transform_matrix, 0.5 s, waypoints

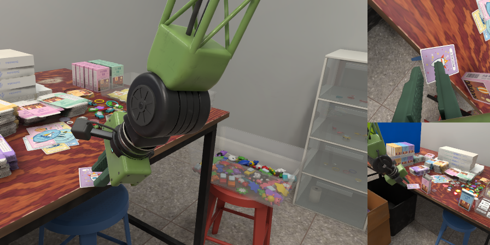R 978 145 20, 66 -4 -75, 66 -45 60, 18. Camera 565 505 340, 51 -79 -35, -82 -56 7
matrix: 0.357 0.661 0.660 0.978 0.895 -0.445 -0.039 0.145 0.268 0.605 -0.750 0.020; gripper: 0.018

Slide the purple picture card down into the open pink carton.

matrix: 0.398 0.282 0.873 0.972 0.915 -0.197 -0.353 0.145 0.073 0.939 -0.336 0.006
